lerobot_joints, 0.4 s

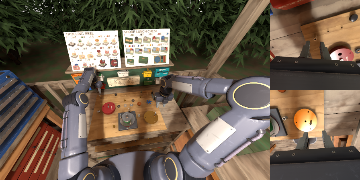R joints 6 15 9 107 -26 61 16, 414 -248 184, 0 0 -100, 0 -100 0, 40. L joints 2 71 0 22 -20 86 -21, 695 253 110, 0 0 -100, -35 -94 0, 27. Torso joints 565. Base. Camera 55 -11 722, 71 -10 -70, -14 -99 0
{"right_j1.pos": 6.4, "right_j2.pos": 15.3, "right_j3.pos": 9.3, "right_j4.pos": 107.3, "right_j5.pos": -25.9, "right_j6.pos": 61.2, "right_j7.pos": 16.1, "right_grip.pos": 36, "left_j1.pos": 1.9, "left_j2.pos": 71.2, "left_j3.pos": -0.4, "left_j4.pos": 22.1, "left_j5.pos": -19.7, "left_j6.pos": 85.8, "left_j7.pos": -21.0, "left_grip.pos": 25, "t1.pos": 565.3, "forward.pos": 0.0, "left.pos": 0.0, "turn_left.pos": 0.0}

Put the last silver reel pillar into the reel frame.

{"right_j1.pos": 6.4, "right_j2.pos": 15.3, "right_j3.pos": 9.3, "right_j4.pos": 107.3, "right_j5.pos": -25.9, "right_j6.pos": 61.2, "right_j7.pos": 16.1, "right_grip.pos": 36, "left_j1.pos": 2.8, "left_j2.pos": 73.0, "left_j3.pos": -0.6, "left_j4.pos": 24.0, "left_j5.pos": -19.7, "left_j6.pos": 82.1, "left_j7.pos": -20.6, "left_grip.pos": 25, "t1.pos": 565.3, "forward.pos": 0.1, "left.pos": -0.1, "turn_left.pos": 0.0}
